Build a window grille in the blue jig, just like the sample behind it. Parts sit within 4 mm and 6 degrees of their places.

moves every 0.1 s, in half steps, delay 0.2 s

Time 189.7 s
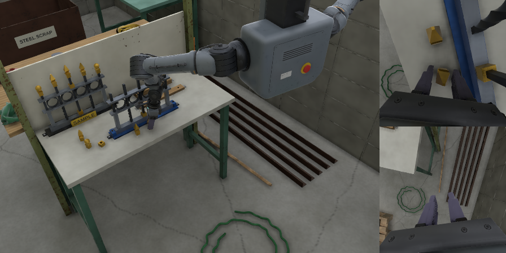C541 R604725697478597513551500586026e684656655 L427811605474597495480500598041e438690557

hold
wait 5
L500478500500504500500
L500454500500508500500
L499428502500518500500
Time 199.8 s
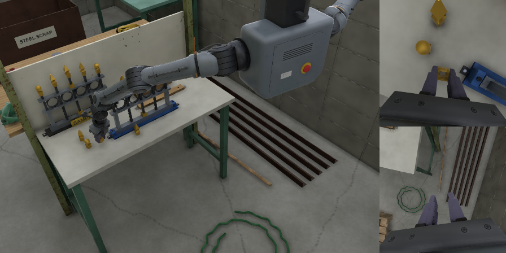C541 R604725697478597513551500586026e684656655 L366803576479596515558500582025e436691538

L507396527498510499500
L509396531501510498500
L510398534501512498500
L511400535498512499500
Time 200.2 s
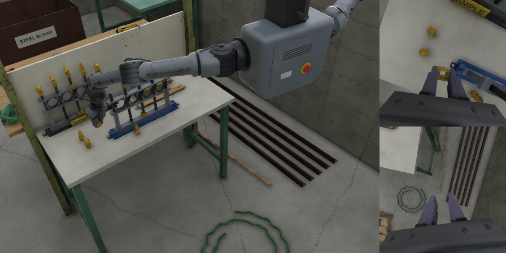C541 R604725697478597513551500586026e684656655 L367781581479596516564501577025e435678529

L513400541498510499500e500462504
L515402544500510500500
L519404549500510500500
L525408551500512500500
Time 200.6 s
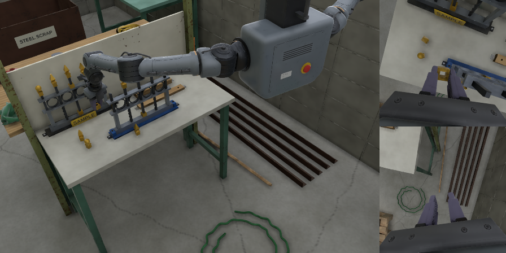C541 R604725697478597513551500586026e684656655 L370758588481597518570500571025e435671527

L531414557500512500500
L539422559498510499500
L552432565498510499500
L564444565500510500500
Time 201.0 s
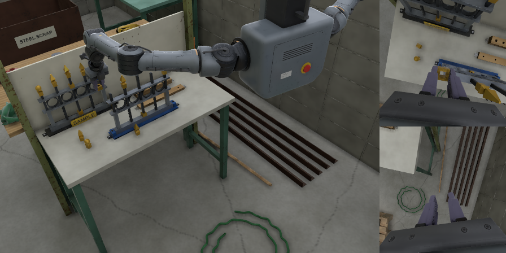C541 R604725697478597513551500586026e684656655 L376738599483596520576500565025e435664530

L576460560e505468515
L586474555e505470510
L594488546e503484507
L596502538e502488504
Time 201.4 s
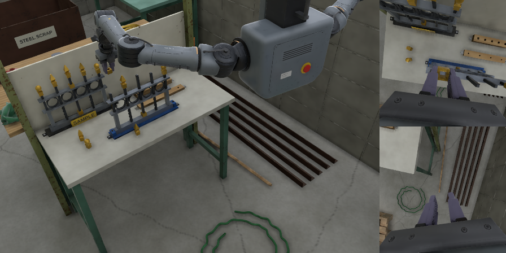C541 R604725697478597513551500586026e684656655 L390725613484597521580501560025e436658535

L591522528e502490501
L579538520e500500500
L552548511
L526546504
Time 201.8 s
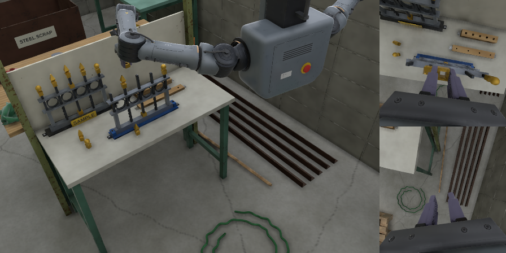C541 R604725697478597513551500586026e684656655 L410725622483596520580501560025e436654536

L509528501
hold
hold
hold
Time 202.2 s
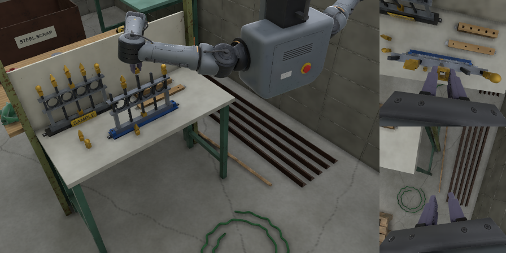C541 R604725697478597513551500586026e684656655 L418735623484597521580500560025e436657537

hold
L500510500
L500522500
L500526500
L500522500
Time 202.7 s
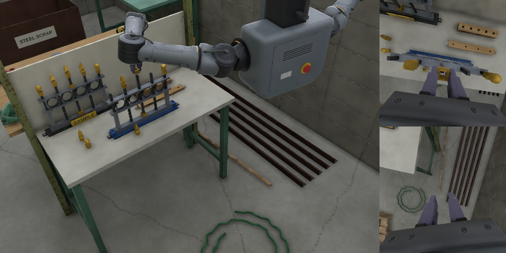C541 R604725697478597513551500586026e684656655 L418735623484597521580500560025e436657537

L500512500
L500504500
hold
hold
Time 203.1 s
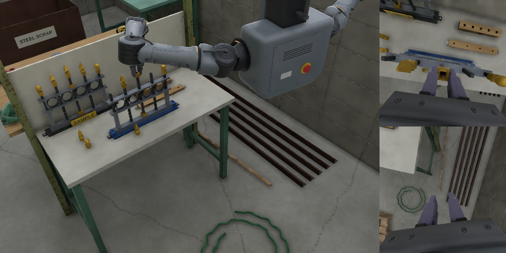C541 R604725697478597513551500586026e684656655 L418740623484597521580500560025e435659537

L500518500
L500538500
L500550500
L500552500
